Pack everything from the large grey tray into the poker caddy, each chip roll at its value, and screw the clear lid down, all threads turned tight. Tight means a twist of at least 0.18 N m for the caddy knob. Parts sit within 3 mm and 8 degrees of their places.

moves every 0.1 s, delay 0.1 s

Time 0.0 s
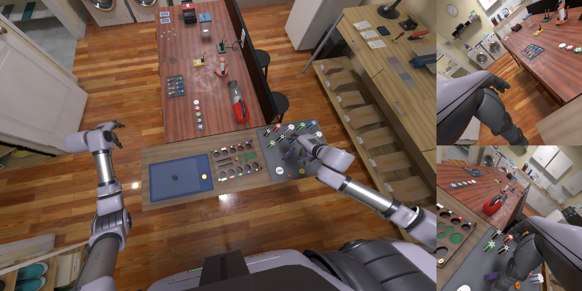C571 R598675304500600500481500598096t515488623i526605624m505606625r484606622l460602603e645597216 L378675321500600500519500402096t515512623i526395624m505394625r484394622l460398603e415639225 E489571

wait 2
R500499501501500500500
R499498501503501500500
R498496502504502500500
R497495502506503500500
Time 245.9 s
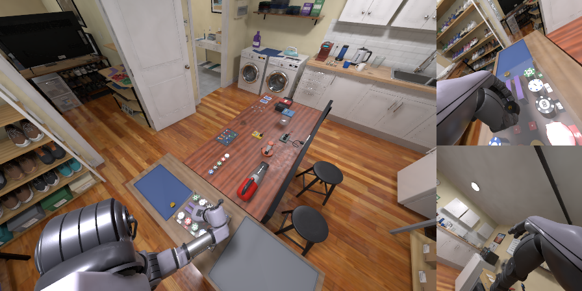C549 R564642199576547545541412524096t515488623i526605624m505606625r484606622l460602603e479624103 L475722318502600505593500462023t515473624i522436625m505435625r488457556l472460551e438658252 E559548

L500500500500503500500
L500500500500501500500
L500500500500498500500
L501499500500496500500
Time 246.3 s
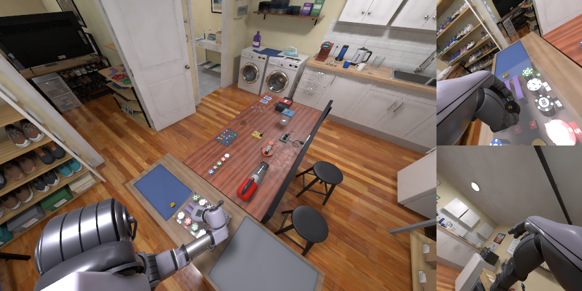C549 R564642199576547545541412524096t515488623i526605624m505606625r484606622l460602603e479624103 L475723318502600505591500460023t515473624i522436625m505435625r488457556l472460551e438658252 E559548

L500500500500496500500
L500500500500497500500
L500500500500499500500
L501500500500502500500
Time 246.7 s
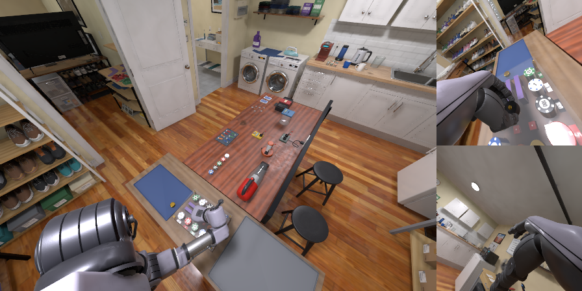C549 R564642199576547545541412524096t515488623i526605624m505606625r484606622l460602603e479624103 L475723318502600505593500464023t514473624i522436625m505435625r488457556l472460551e439658253 E559548

L500500500500503500500
L500500499500503500500
hold
hold
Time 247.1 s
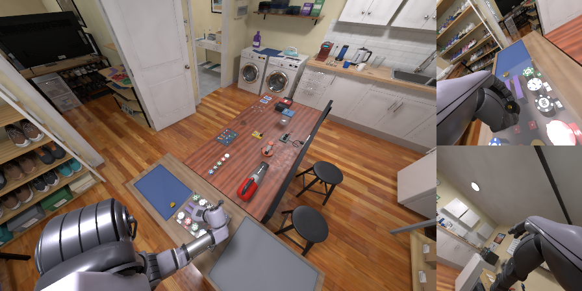C549 R564642199576547545541412524096t515488623i526605624m505606625r484606622l460602603e479624103 L475723318502600505592500460023t515473624i522436625m505435625r488457556l472460551e438658252 E559548

L500500500500499500500
L500500500500498500500
L500501500499498500500
L501503500498499501500
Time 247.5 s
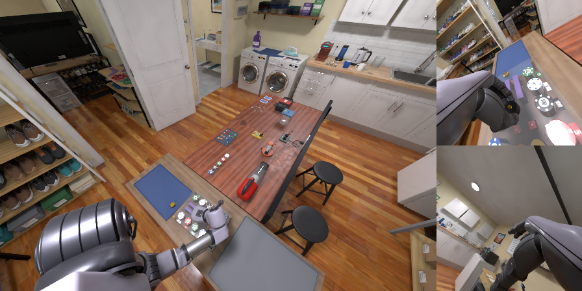C549 R564642199576547545541412524096t515488623i526605624m505606625r484606622l460602603e479624103 L475723318502600505592500462023t515473624i522436625m505435625r488457556l472460551e439658253 E559548

L501504501497500501500
L501503501496500501500
hold
hold
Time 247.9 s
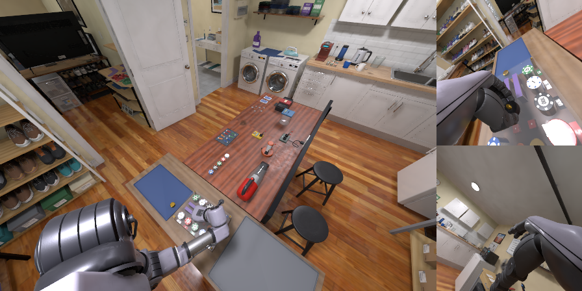C549 R564643199576547545541412524096t515488623i526605624m505606625r484606622l460602603e479624103 L475725318500600500593500462023t515473624i522436625m505435625r488457556l472460551e440658255 E559548

hold
L500501500t502482495i499511497m500508497
Lt501494499i500504499m500503499
Lt500501500i500499500m500499500
hold
Li500499500m500499500
Lt500501500i500499500m500499500
Lt500503500i500497500m500497500
Lt500506500i501492500m500493500r500501503l500501502
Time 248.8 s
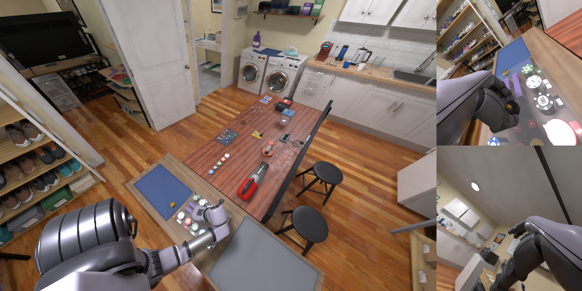C549 R564643199576547545541412524096t515488623i526605624m505606625r484606622l460602603e479624103 L475725318500600500593500462028t515475624i522433626m505433625r488457556l472460551e440658255 E559548

Lt500507500i501491500m500492500r500503506l500501504
L500498500r500503507l500501504
L500491500500501500500r500502506l500501505
L498482501r500500504
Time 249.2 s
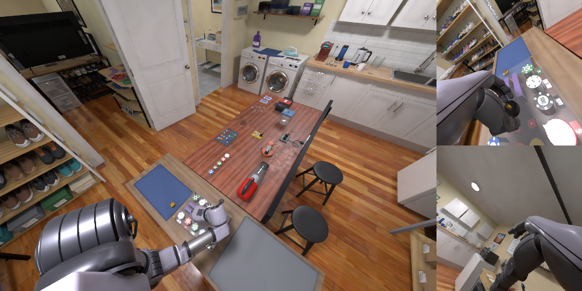C549 R564642199576547545541412524096t515488623i526605624m505606625r484606622l460602603e479624103 L475725318500600500593500462043t514482624i523424626m505424625r489460562l473461555e439658255 E559548

L489472504500505500500t501500500r500500503l500501503
L478468509500509501500l500501502
L462478516500516501500
L450492522500523500500
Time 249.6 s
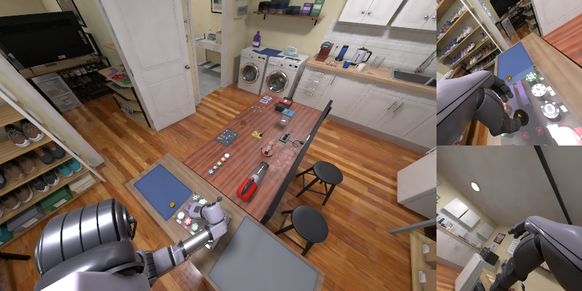C549 R564643199576547545541412524096t515488623i526605624m505606625r484606622l460602603e479624103 L469714320500600500589500454044t515483624i523424626m505424625r489460566l473462559e428657254 E559548

L440504525500527500500
L438511525500528500500
L439514525500527500500
L442516525500526500500
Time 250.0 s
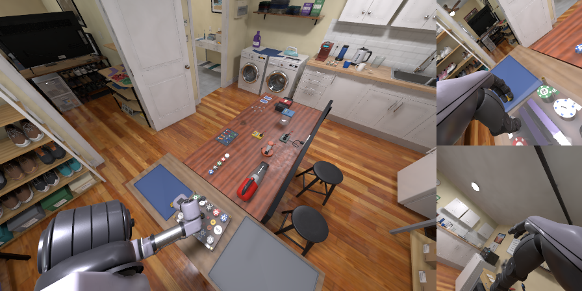C549 R564642199576547545541412524096t515488623i526605624m505606625r484606622l460602603e479624103 L446716330500600500566500425044t515483624i523424626m505424625r489460566l473462559e396644264 E559548

L449523522500523500500
L459530517500518499500
L473535511501512499500
L483535507501507499500
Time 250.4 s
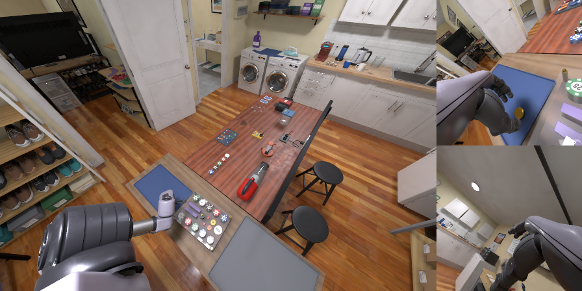C549 R564643199576547545541412524096t515488623i526605624m505606625r484606622l460602603e479624103 L426726338500600499540500408044t515483624i523424626m505424625r489460566l473462559e383633272 E559548

L492530502
L496523501500501500500
L499512500
L501504500
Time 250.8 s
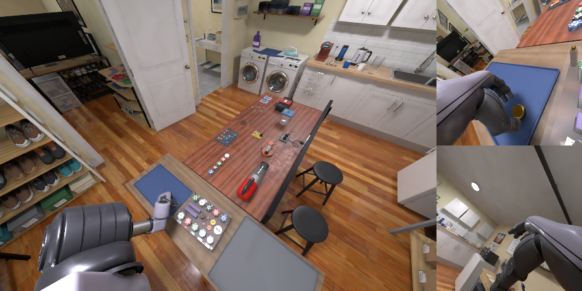C549 R564642199576547545541412524096t515488623i526605624m505606625r484606622l460602603e479624103 L423737340500600500536500407044t515483624i523424626m505424625r489460566l473462559e388638271 E559548

hold
hold
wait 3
L500506500
L500513501
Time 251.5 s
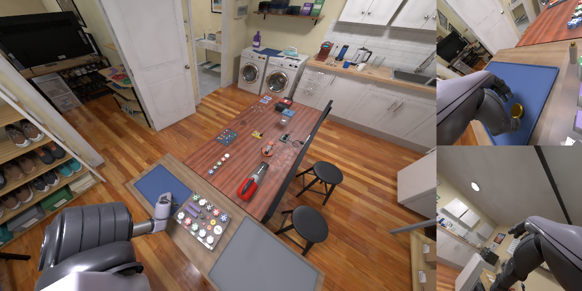C549 R564642199576547545541412524096t515488623i526605624m505606625r484606622l460602603e479624103 L423737340500600500536500407044t515483624i523424626m505424625r489460566l473462559e388638271 E559548

L500517501
L499515500
L500510500
hold
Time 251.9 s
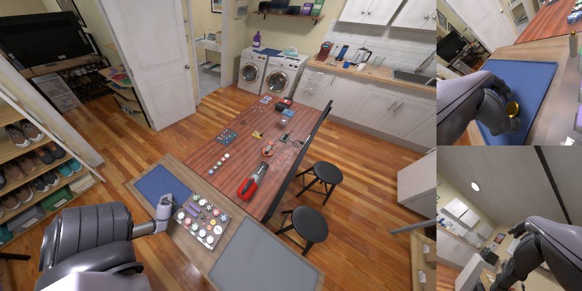C549 R564642199576547545541412524096t515488623i526605624m505606625r484606622l460602603e479624103 L423744340500600500536500407044t515483624i523424626m505424625r489460566l473462559e392641270 E559548

hold
hold
Lt500498500i500502500m500502500
Lt500495500i499505500m500505500
Li499505500m500505500
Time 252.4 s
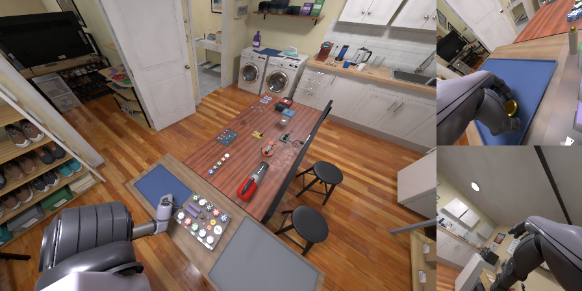C549 R564642199576547545541412524096t515488623i526605624m505606625r484606622l460602603e479624103 L423744340500600500536500407040t515481624i523426626m505426625r489460566l473462559e393642270 E559548

Lt500496500i499505500m500505500
Lt500496500i499506500m500505500
Li499506500m500505500
Lt500496500i499506500m500505500
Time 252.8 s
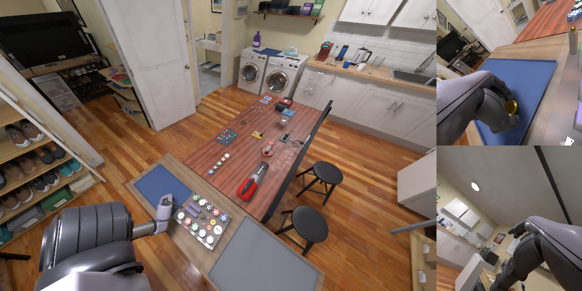C549 R564642199576547545541412524096t515488623i526605624m505606625r484606622l460602603e479624103 L423744340500600500536500407029t515476624i522433626m505432625r489460566l473462559e393642270 E559548

Lt500499500i500502500m500501500
L500500499t500489497i500505498m500504498r500500499l500500499
Lt501480494i499509497m500508496r500500497l500500497
L500499500t502474492i499513496m500511495
L500493501t502476492m500512495r500500497
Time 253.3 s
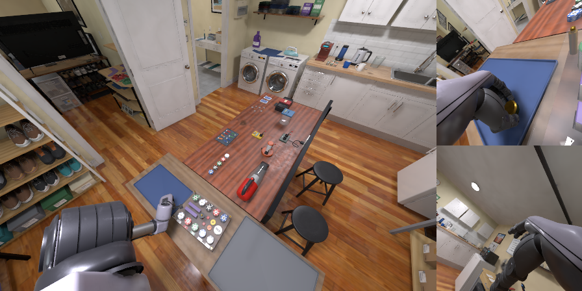C549 R564642199576547545541412524096t515488623i526605624m505606625r484606622l460602603e479624103 L423744340500600500536500407025t515474624i522434625m505434625r489460563l473462557e393642270 E559548

L500486500i499514496m500513495r500500497l500500498
L501478499i499513496l500500498
L504471498r500500497l500500498
L512463496l500499498
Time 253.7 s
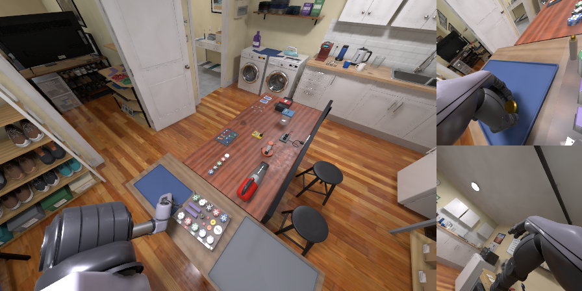C549 R564642199576547545541412524096t515488623i526605624m505606625r484606622l460602603e479624103 L424736339500600500536500407024t515473624i522435625m505434625r489460560l473462555e387637271 E559548

L521461491r500499497l500499498
L533465486500501500500
L543473482r500499498l500499498
L551480478
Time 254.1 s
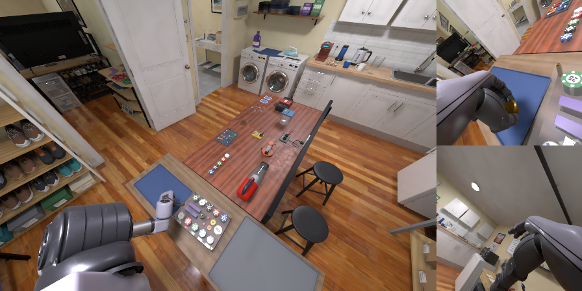C549 R564643199576547545541412524096t515488623i526605624m505606625r484606622l460602603e479624103 L433723335500600500535500406024t515473624i522435625m505434625r488459557l473461553e386636267 E559548

L554485477
L556487476t503476492r500499499l500499499
L556487477
L552488478
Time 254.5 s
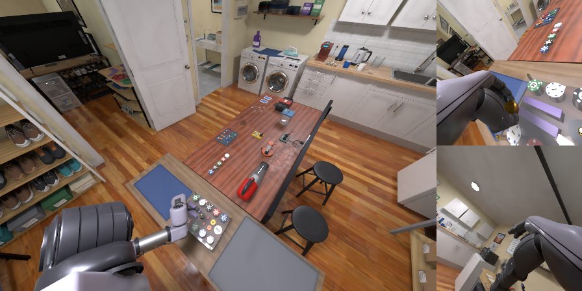C549 R564642199576547545541412524096t515488623i526605624m505606625r484606622l460602603e479624104 L456716326500600500535500406024t515473624i522435625m505434625r488458556l472460551e405648251 E559548

L547490480
L537496484
L526502489
L512507495
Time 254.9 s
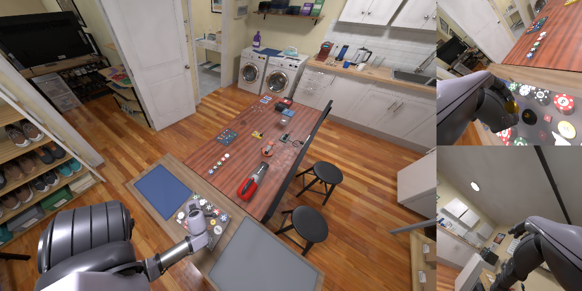C549 R564642199576547545541412524096t515488623i526605624m505606625r484606622l460602603e479624104 L473713318500600500535500406024t516473624i522435625m505434625r488458556l472460551e422653242 E559548

L504508498
L500506500
hold
hold
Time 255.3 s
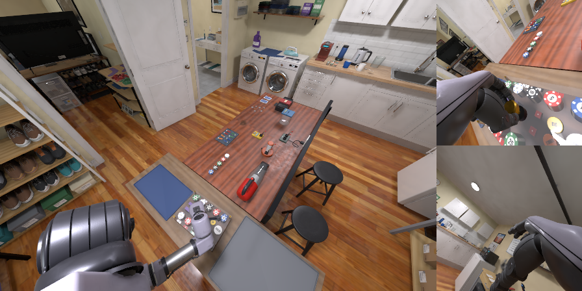C549 R564642199576547545541412524096t515488623i526605624m505606625r484606622l460602603e479624103 L475716317500600500535500406024t516473624i522435625m505434625r488458556l472460551e423653241 E559548

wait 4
L500501501
L500502501
L500503501
L500503500
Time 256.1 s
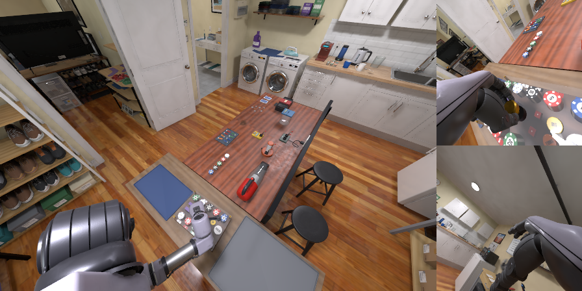C549 R564642199576547545541412524096t515488623i526605624m505606625r484606622l460602603e479624103 L475717318500600500535500406024t516473624i522435625m505434625r488458556l472460551e423653242 E559548

L500502501
hold
L500500501
L499500500
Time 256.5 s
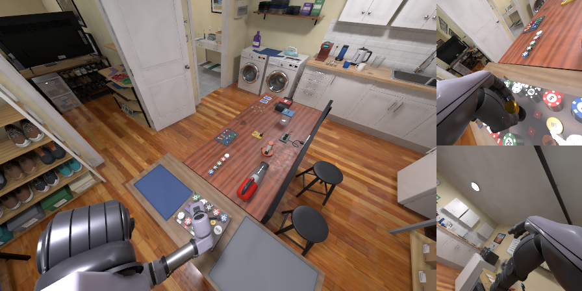C549 R564642199576547545541412524096t515488623i526605624m505606625r484606622l460602603e479624103 L475717318500600500535500406024t516473624i522435625m505434625r488458556l472460551e423653242 E559548

hold
L499500499
hold
L500500499
